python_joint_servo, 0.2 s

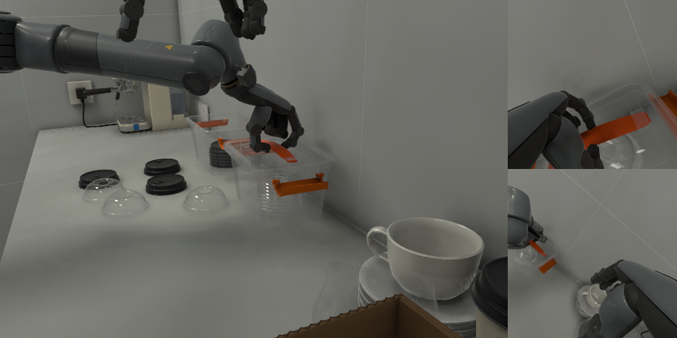R joints 71 52 -39 112 59 -101 61, 596 -109 341, 0 0 -100, 100 0 0, 96, tips 17 -13 122, 29 106 124, 6 107 125, -18 107 121. L joints 79 31 -78 50 59 -56 56, 812 155 117, 1 1 -100, -98 -18 -1, 11, tips 17 -27 107, 25 -64 109, 6 -45 65, -13 -42 58. Torso joints 706. Camera 483 -551 336, 36 88 -31, 92 -38 -3
right.servo_j([1.241, 0.907, -0.681, 1.950, 1.036, -1.766, 1.068])
right.gripper.move(0.096)
right.move_thumb(0.017, -0.013, 0.122)
right.move_index(0.029, 0.106, 0.124)
right.move_middle(0.006, 0.107, 0.125)
right.move_ring(-0.018, 0.107, 0.121)
left.servo_j([1.383, 0.545, -1.356, 0.874, 1.027, -0.983, 0.981])
left.gripper.move(0.011)
left.move_thumb(0.017, -0.027, 0.107)
left.move_index(0.025, -0.064, 0.109)
left.move_middle(0.006, -0.045, 0.065)
left.move_ring(-0.013, -0.042, 0.058)
torso.move(0.706)

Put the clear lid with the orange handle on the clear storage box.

right.servo_j([1.241, 0.907, -0.680, 1.952, 1.037, -1.767, 1.069])
left.servo_j([1.388, 0.559, -1.349, 0.895, 1.026, -0.997, 0.982])
left.gripper.move(0.000)
left.move_thumb(0.018, -0.030, 0.107)
left.move_index(0.025, -0.059, 0.108)
